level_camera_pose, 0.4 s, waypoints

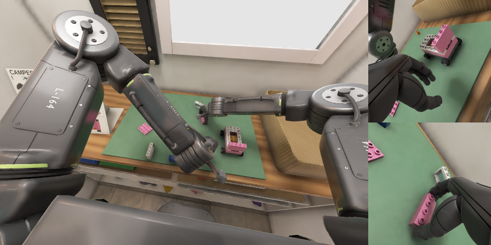R 106 514 438, 1 100 0, -20 0 98, 58, tips 13 5 105, 20 75 106, 6 75 105, -8 34 54, -18 33 49. L 88 433 189, 0 100 0, -58 0 -81, 28, tips 13 -19 104, 20 -59 105, 6 -60 105, -8 -34 56, -18 -32 50. Base. Head 8 51. Camera 540, 0 78 62, 100 0 0
R526628359501600500480500598058t500500500i500500500m500500500r500500500l500500500 L522608297500600500442500419028t500500500i500500500m500500500r500500500l500500500 B500500500 E500500

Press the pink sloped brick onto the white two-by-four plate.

R528619358501600500473500596042t504547485i498474497m499474494r500500497l501500498 E499500
